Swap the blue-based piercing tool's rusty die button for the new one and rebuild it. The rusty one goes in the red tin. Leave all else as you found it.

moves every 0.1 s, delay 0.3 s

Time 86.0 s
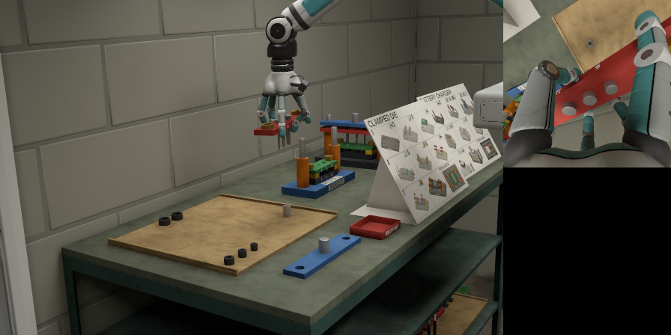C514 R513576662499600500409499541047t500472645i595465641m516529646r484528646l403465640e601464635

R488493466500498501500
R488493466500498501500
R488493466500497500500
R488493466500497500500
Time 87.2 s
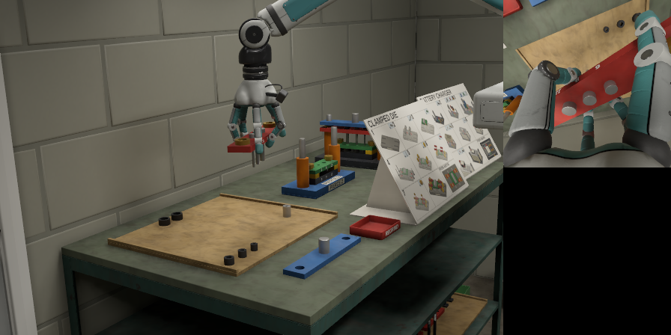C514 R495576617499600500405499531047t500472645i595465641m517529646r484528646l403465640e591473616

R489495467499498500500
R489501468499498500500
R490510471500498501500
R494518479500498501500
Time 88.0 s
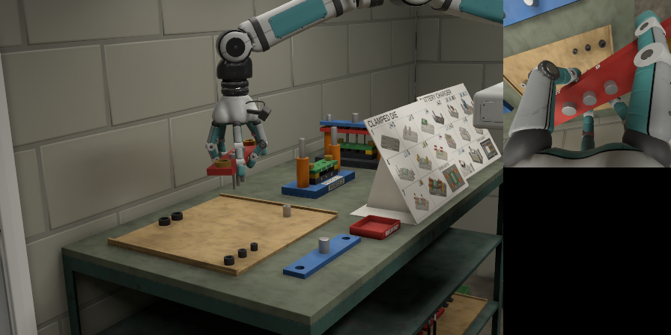C514 R485583589499600500403499524047t500472645i595465641m517529646r484528646l403465640e583490603

R503530500
R503529500500499501500
R502526500500498501500r507485494
R502520501
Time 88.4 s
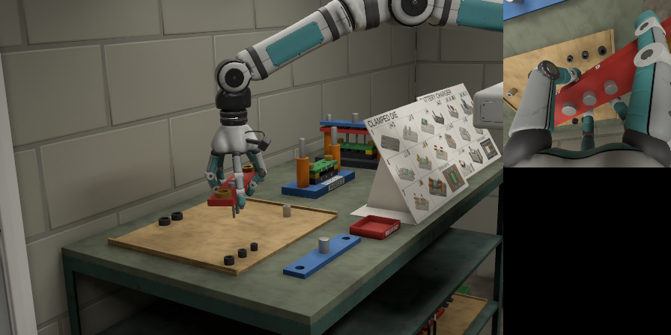C514 R484599587499600500402499522047t500472645i595465641m517529646r484528646l403465640e580501602

R502513501
R502504501
R503498500
R502493500
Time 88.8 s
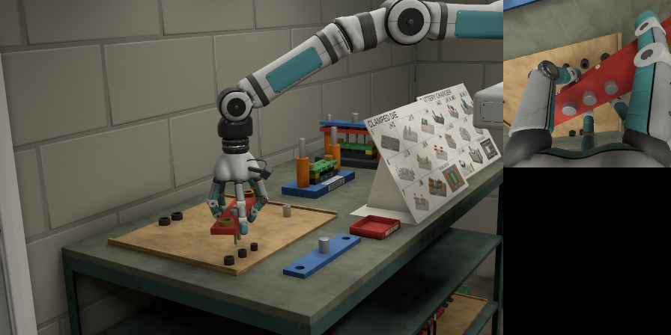C514 R484613587499600500402499520047t500472645i595465641m517529646r484528646l403465640e579510602

hold
hold
hold
hold
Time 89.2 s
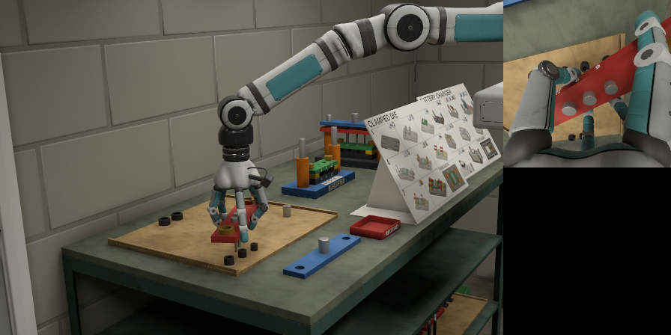C514 R484616587498600500402498520047t500472645i595465641m517529646r484528647l403465640e578512602

R503492501
R504491501
hold
hold
hold
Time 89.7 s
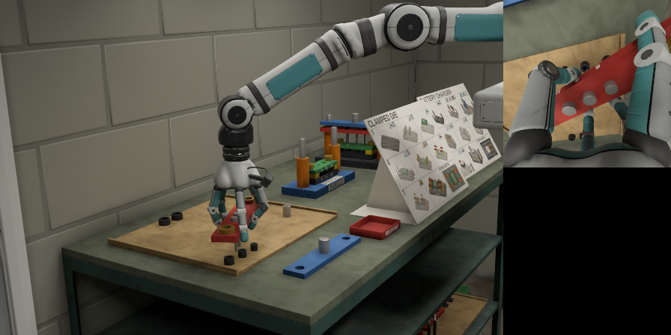C514 R484616588498600500402498520047t500472645i595465641m517529646r484528647l403465640e578512602

R504498500500500501500
R506502499
R506503499500500501500
R504502500
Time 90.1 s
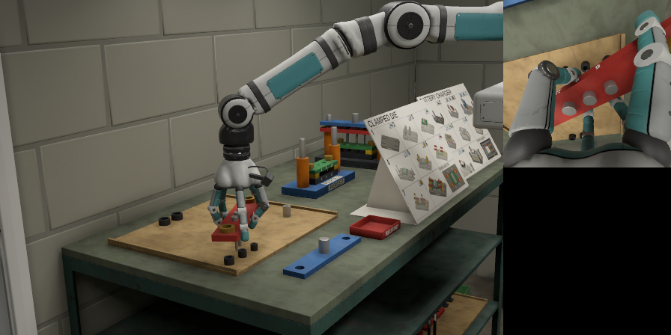C514 R484616588498600500402498520047t500472645i595465641m517529646r484528646l403465640e578511602

R502502500
R502503500
R502503500
R503504501
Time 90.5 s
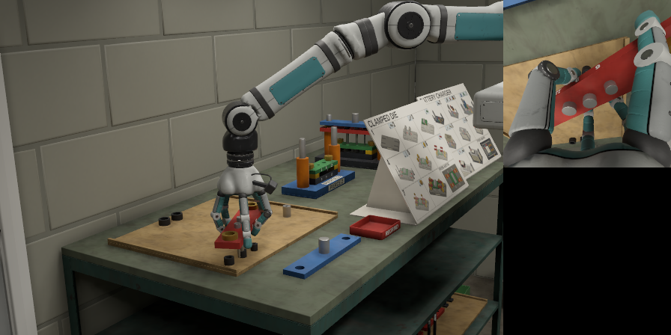C514 R486620587497600500402497520047t500472645i595465641m517529646r484528646l403465640e578511602

R502506501
R502509500
R502510500
R502508500
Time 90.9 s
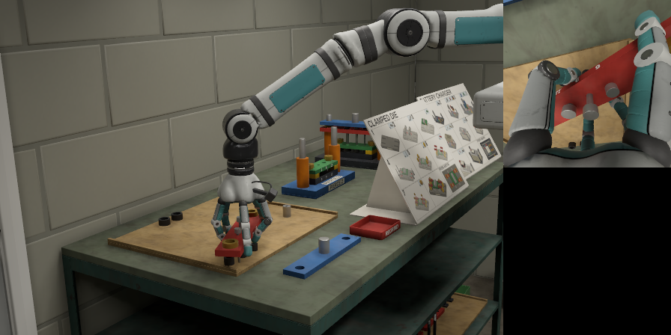C514 R486625587497600500402497520047t500472645i595465641m517529646r484528646l403465640e578515602

R502505500
R502502500
R502498500
hold
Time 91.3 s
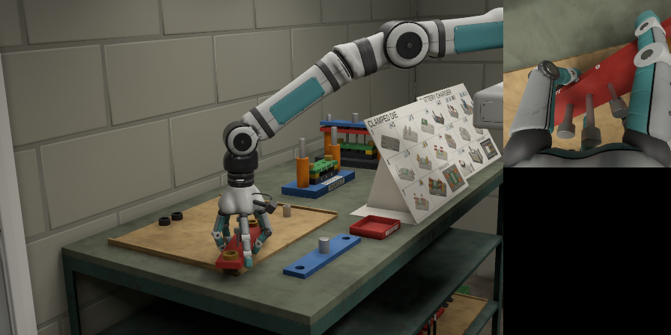C514 R485631587497600500402497520047t500472645i595465641m517529646r484528646l403465640e578521602

hold
R502500501t500507497i497503502m497492497r503492497l502502502
Rt500499500i500500501m500499500r500499500l500500501
Ri500500501m500501500r500501500l501500500
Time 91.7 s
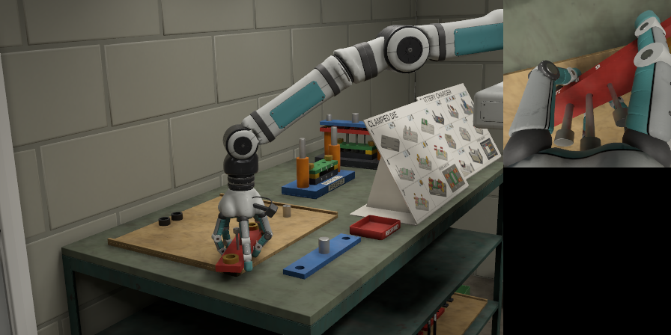C514 R485633587497600500402497520047t500472645i595465641m517529646r484528646l403465640e578524602

Rt500499500i499501500r499500500l500501500
Rt500499500i497502501m501500500r499500500l500501500
Rt500498500r499501500l500501500
Rt500494500i501501500m504503499r496504500
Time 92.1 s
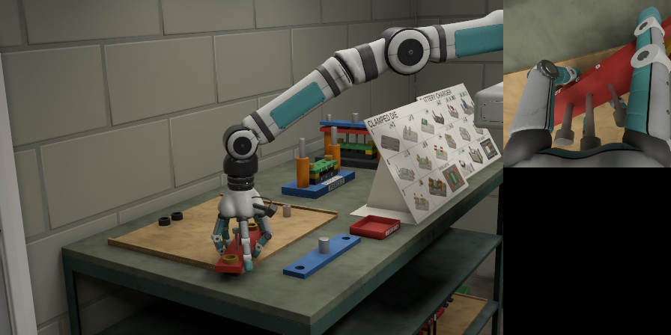C514 R485633587497600500402497520050t500471645i597464641m517530647r483530647l402464639e578525602

Rt500487501i509500495m508506500r492506500l494501497
Rt500482501i512501493m512509499r488509500l488500493
Rt500478501i514500490m510509500r486511500l487501492
Rt500478500i513500490r492507500l490501493
R503500500t500483500i511499491m502503500r498503500l493501494
